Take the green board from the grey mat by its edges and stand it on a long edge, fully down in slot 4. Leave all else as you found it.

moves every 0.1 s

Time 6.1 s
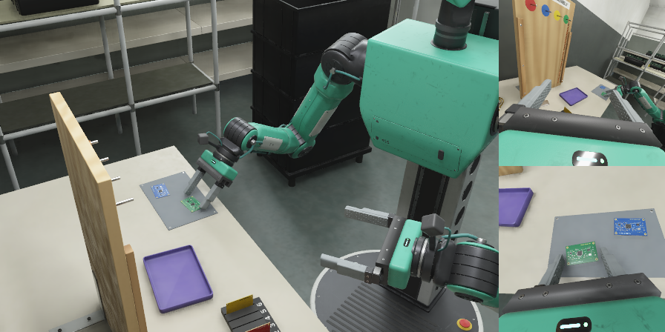C535 R462722528443570458440500580060e539728617 L536650414411508546545491589110e651704418

R501500500500500499460
R501500499500500500490
R501500499500500500490
R501500500499500499490
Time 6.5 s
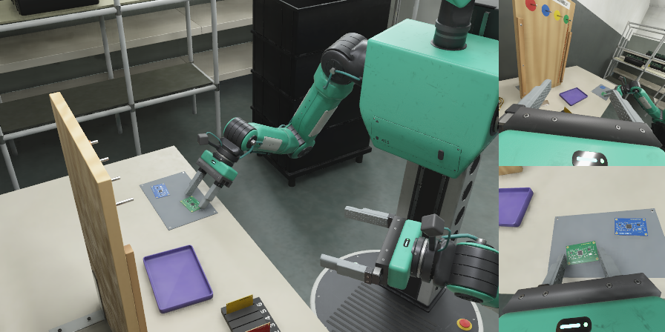C535 R462722527443570458440500580059e539729617 L535650414411508546545491589110e651704418

hold
R501501501500500500500
hold
hold
hold
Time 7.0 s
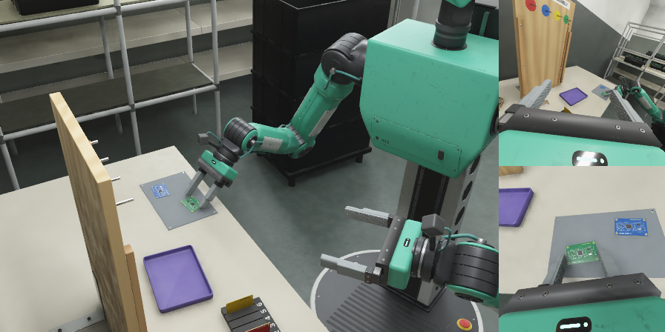C535 R462722527443570458440500580059e539729617 L536650414411507546545491589110e651704418

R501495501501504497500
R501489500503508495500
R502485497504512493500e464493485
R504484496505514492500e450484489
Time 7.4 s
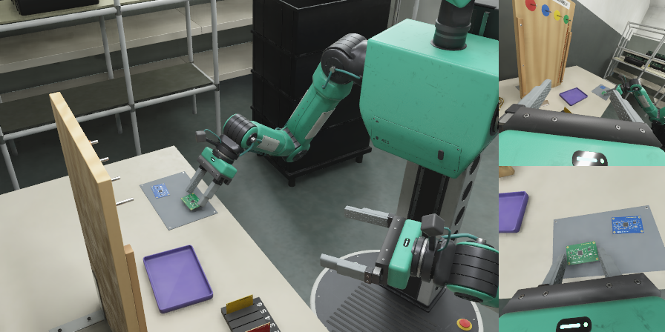C535 R463718526443575466449501586059e532728612 L535650414411508546545491589110e651704418

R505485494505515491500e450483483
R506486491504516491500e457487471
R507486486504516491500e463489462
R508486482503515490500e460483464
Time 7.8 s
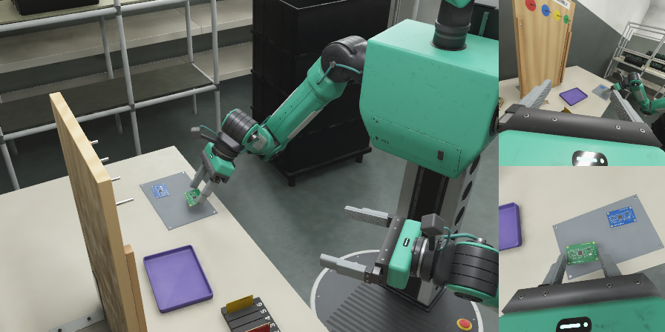C535 R465713523447583482468500595059e513722602 L535650414411508546545491589110e651704418

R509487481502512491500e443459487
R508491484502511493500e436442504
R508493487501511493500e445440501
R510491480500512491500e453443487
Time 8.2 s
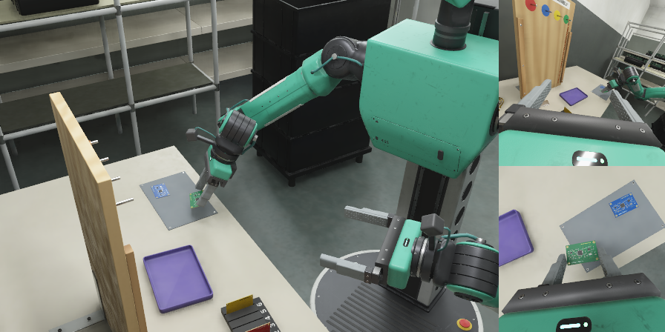C535 R468708514455589496489499599059e489701599 L535650414411508546545491589110e651704418

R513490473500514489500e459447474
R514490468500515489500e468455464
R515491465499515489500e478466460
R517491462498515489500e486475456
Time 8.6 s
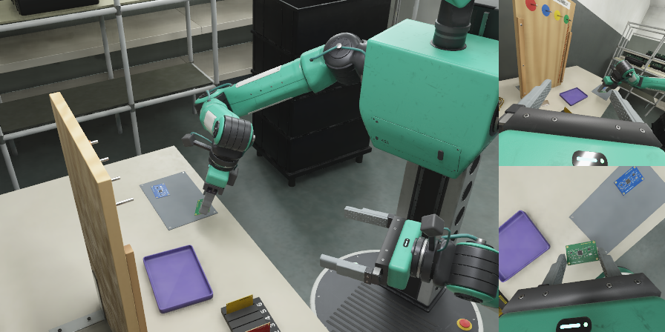C535 R473704501469595504512499599059e475682585 L535650414411508546545491589110e651704418

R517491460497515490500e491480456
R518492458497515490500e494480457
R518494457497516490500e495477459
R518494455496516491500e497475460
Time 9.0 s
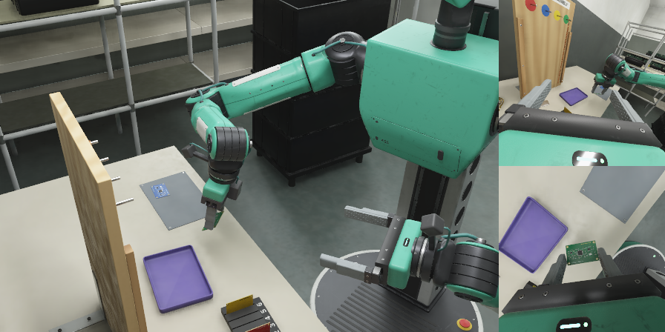C535 R480702483485599507535499594059e472672567 L535650414411508546545491589110e651704418

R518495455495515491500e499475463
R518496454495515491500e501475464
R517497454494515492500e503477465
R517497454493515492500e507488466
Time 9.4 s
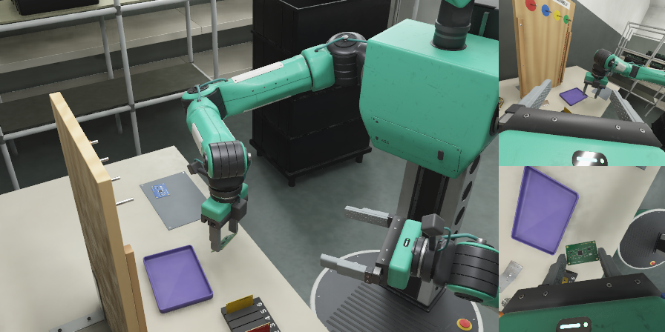C535 R487700463498600502555499583059e472662551 L535650414411507546545491589110e651704418

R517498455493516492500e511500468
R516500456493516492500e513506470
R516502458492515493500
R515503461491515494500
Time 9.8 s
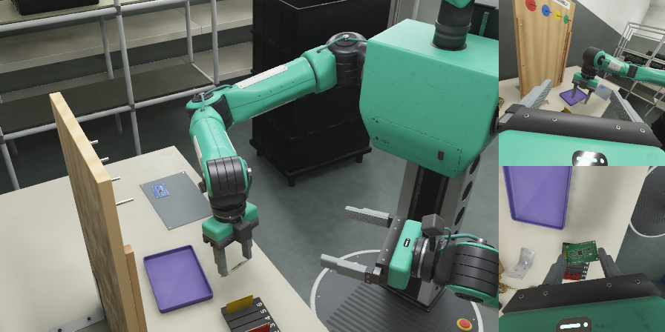C535 R494700443509599492573499568059e476662538 L536650414411507546545491589110e651704418

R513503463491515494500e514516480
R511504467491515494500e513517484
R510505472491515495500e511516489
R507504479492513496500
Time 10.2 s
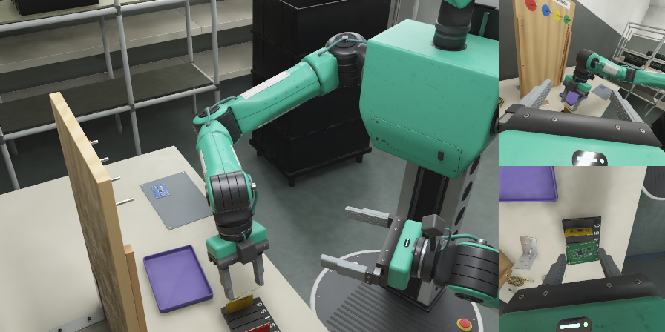C535 R498702428514596477587499549059e481668532 L536650414411507546545491589110e651704418

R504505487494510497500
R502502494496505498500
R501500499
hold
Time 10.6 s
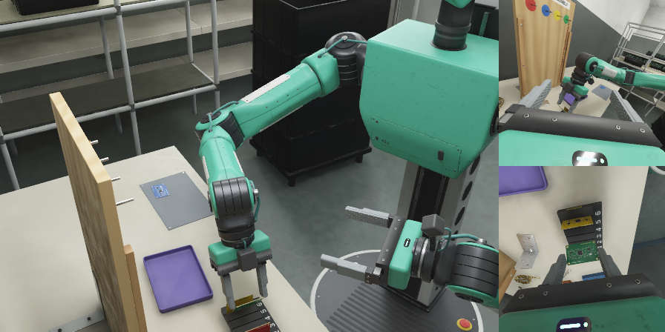C535 R499704425514594470591499541059e482671531 L536650414411507546545491589110e651704418

hold
hold
R502510499495501499500
R503520498492502497500
R501522499494501497500
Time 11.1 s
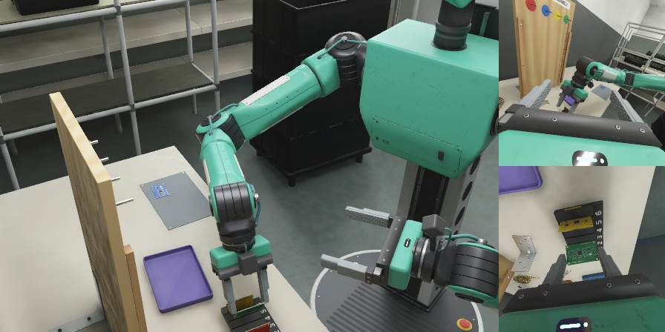C535 R500708424516592465592500540059e482675534 L536650414411507546545491589110e651704418

R500517500497500498500
R501509500
R501502501499500500500
hold
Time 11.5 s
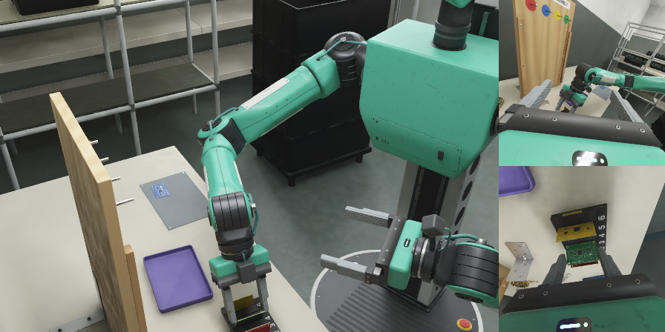C535 R500713424517591462592500540059e483678536 L536650414411507546545491589110e651704418

R500499501
hold
R500500501
R500501501
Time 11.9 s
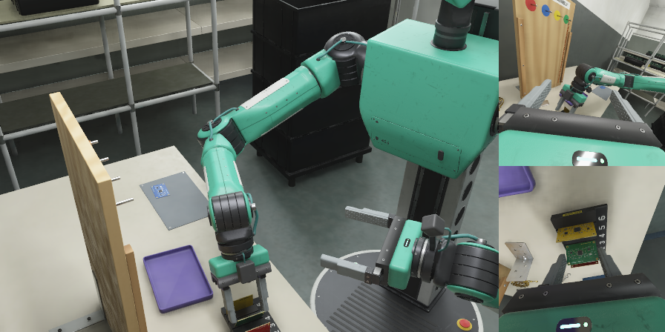C535 R500713424517591462592500540059e483678536 L536650414411507546545491589110e651704418

R500501501
R500501501
R500500500501500500500
R500500500500500499500
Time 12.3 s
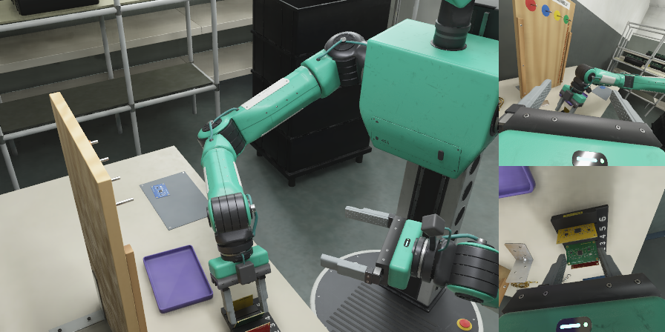C535 R499714423517591462592499540059e483678536 L536650414411507546545491589110e651704418

R500500501496500498500
R500499503491500496500
R500499504487500494500
R499500504485500493500
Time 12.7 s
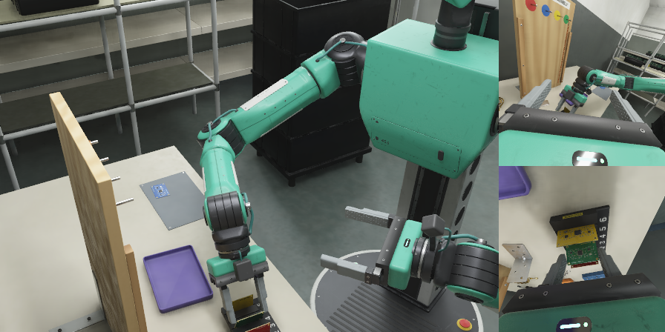C535 R499714424522585452592499540059e482682542 L536650414411507546545491589110e651704418

R499500504483500492500
R499500504484500492500
R500500503490500495500
hold
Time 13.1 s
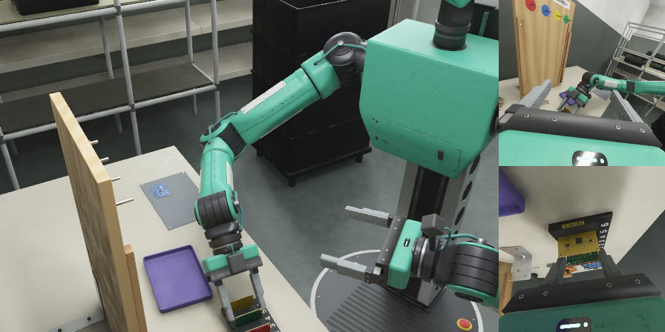C535 R499714425530571436592498540059e483690552 L535650414411508546545491589110e651704418

hold
R500500501499500500500
R499501501497500499500
R499503502496500498500
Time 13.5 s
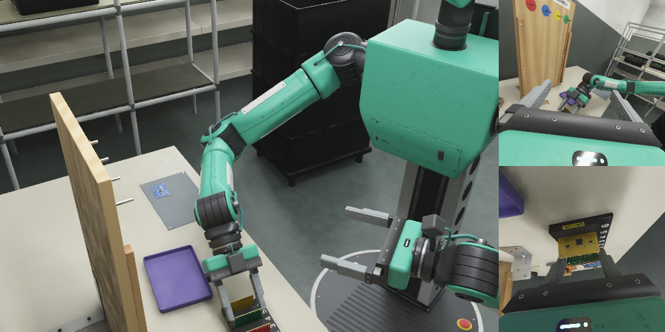C535 R498715425530569434592499540059e483691553 L536650414411507546545491589110e651704418

R500503502497500498500
R500502501498500499500
hold
hold
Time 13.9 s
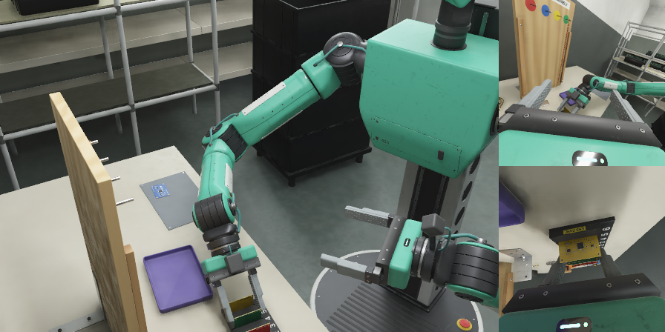C535 R498716426531566432591498540059e484693555 L536650414411507546545491589110e651704418

hold
R500500501500500500517
hold
hold
hold
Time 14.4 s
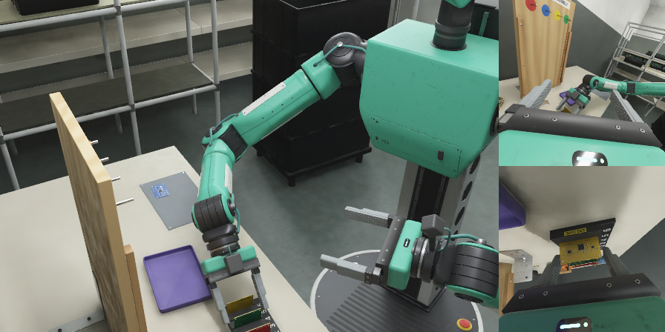C535 R498716426531566432591498540076e484693555 L535650414411507546545491589110e651704418

R501496502502500502500
R499493504505500503500
R497489508509500505510
R496486512513500506500
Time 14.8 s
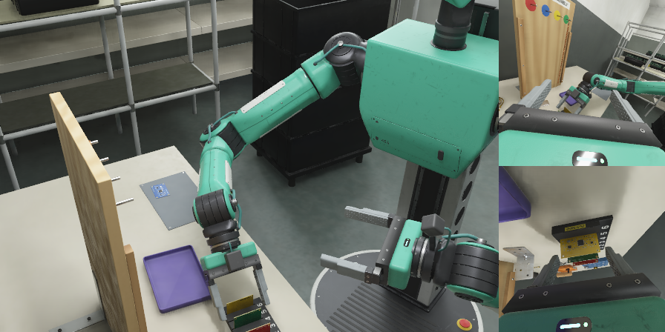C535 R497714427529572437592499540086e482689553 L536650414411507546545491589110e651704418

R494482514514500507519
R493479515515500508500
R493477516515500508505
R493477516514500507500
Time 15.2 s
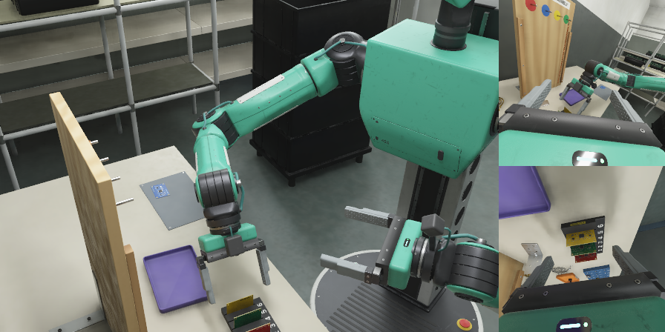C535 R495705433520587454592500540110e478678549 L536650414411507546545491589110e651704418

R494479515513500506500
R495482513511500505500
R497487509507500503500
hold
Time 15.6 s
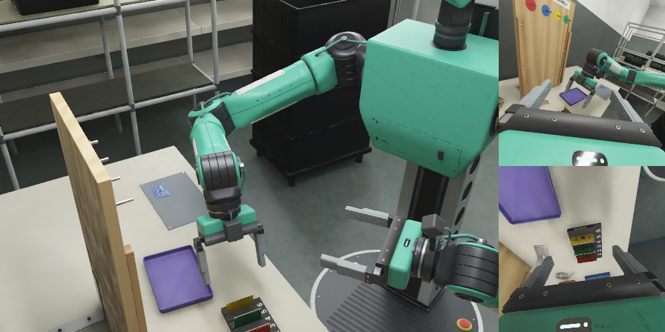C535 R492698438514593468592500540110e476670545 L536650414411507546545491589110e651704418

hold
hold
hold
hold
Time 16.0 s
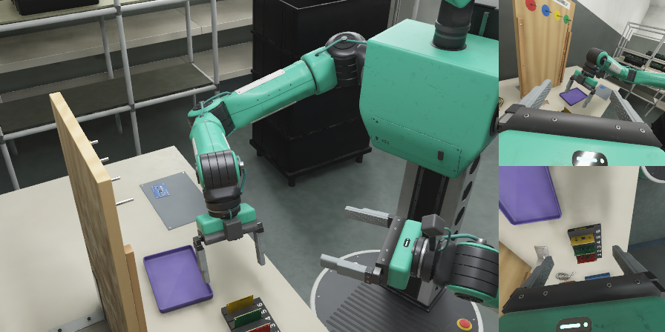C535 R492698439514594469592500540110e476670545 L536650414411507546545491589110e651704418

hold
hold
hold
hold
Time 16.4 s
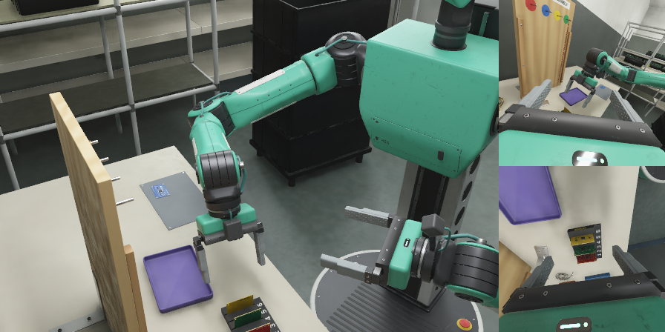C535 R492698439514594469592500540110e476670545 L536650414411507546545491589110e651704418

hold
hold
hold
hold
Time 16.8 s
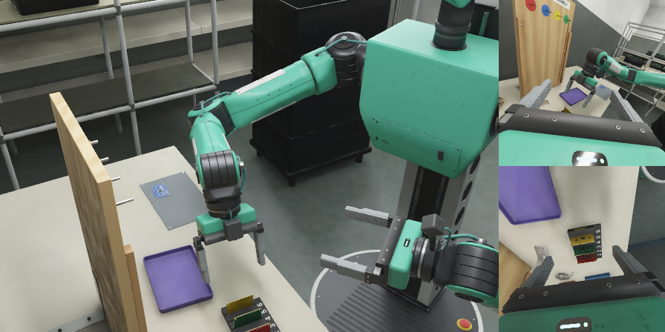C535 R492698439514594469592500540110e476670545 L536650414411507546545491589110e651704418

hold
hold
hold
hold
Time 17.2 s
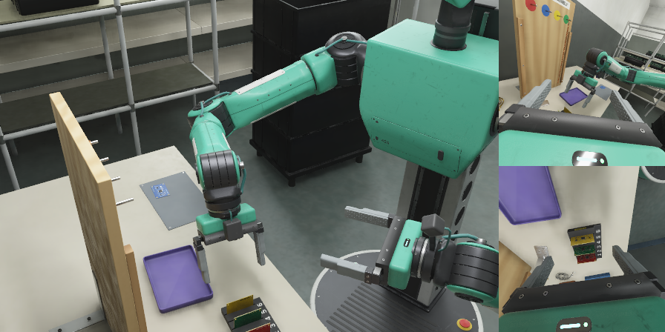C535 R492698439514594469592500540110e476670545 L536650414411507546545491589110e651704418

done
